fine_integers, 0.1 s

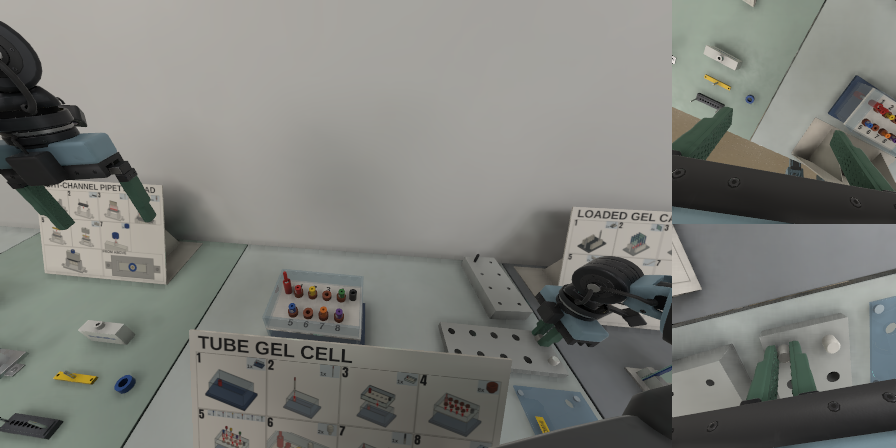R 333 -538 876, 0 0 -100, -96 28 0, 13. L 504 298 1201, 0 0 -100, 0 -100 0, 110. Base. Camera 155 -14 1405, 79 -13 -60, -17 -99 0
33318,-53768,87558,-18878,25090,57,1335,50443,29818,120051,31401,8,40,11000,0,0,0

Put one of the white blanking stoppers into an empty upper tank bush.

33318,-53768,87758,-18873,25095,56,0,50438,29824,120057,31401,9,40,11000,-11,14,1
